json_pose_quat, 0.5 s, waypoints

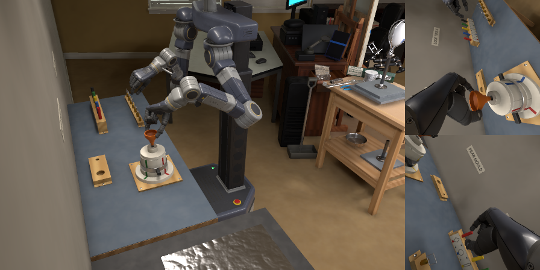R 424 3 191, 51 -15 -85, 77 51 38, 11, tips 15 28 125, 15 65 126, 7 44 74, -10 40 66, -21 39 59. L 446 404 199, 51 25 -82, -41 91 2, 30, tips 15 -15 124, 15 -76 125, 6 -45 63, -10 -43 56, -22 -42 51. Base. Camera 683 1518 885, -32 -79 -53, -93 38 -1
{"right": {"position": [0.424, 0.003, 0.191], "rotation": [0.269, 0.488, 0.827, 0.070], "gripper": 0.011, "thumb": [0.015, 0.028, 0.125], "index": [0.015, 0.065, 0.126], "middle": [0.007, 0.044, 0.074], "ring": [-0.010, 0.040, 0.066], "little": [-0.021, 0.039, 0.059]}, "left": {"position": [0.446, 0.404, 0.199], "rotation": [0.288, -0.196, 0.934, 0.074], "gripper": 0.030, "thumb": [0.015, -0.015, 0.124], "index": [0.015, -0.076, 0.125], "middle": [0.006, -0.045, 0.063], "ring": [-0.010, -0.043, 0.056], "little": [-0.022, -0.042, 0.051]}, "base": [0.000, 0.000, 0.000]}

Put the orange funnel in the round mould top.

{"right": {"thumb": [0.015, 0.029, 0.124], "ring": [-0.010, 0.040, 0.065]}, "left": {"position": [0.446, 0.405, 0.181], "rotation": [0.284, -0.195, 0.936, 0.076], "gripper": 0.015, "thumb": [0.015, -0.029, 0.122], "index": [0.016, -0.062, 0.123], "ring": [-0.011, -0.042, 0.056]}}
